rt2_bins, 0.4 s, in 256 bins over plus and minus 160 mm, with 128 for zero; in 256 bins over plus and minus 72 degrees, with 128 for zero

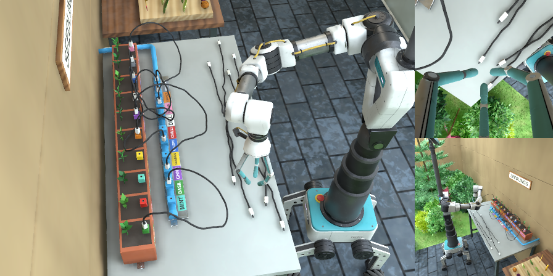R 457 224 975, -2 12 -99, -95 -33 -2, 27, tips 0 -19 200, 17 10 199, -17 10 200. Base. Camera 617 1095 2294, 0 -62 -78, -100 0 0

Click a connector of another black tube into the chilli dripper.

0 120 147 69 119 127 117 216 128 128 128 128 128 128 128 128 128 128 128 128
